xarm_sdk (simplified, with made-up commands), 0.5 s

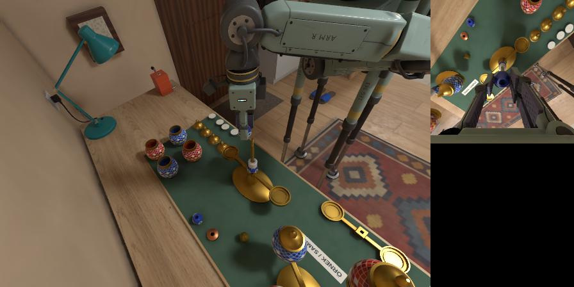R 675 49 299, 1 0 -100, -73 -68 0, 31. Base. Camera 926 312 664, -34 -57 -75, -76 63 -14
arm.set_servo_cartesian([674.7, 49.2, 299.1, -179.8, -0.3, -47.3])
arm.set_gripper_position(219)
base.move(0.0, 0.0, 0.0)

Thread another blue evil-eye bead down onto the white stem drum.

arm.set_servo_cartesian([660.5, 63.7, 290.4, -180.1, 0.1, -47.3])
arm.set_gripper_position(179)
base.move(0.1, 0.0, 0.0)
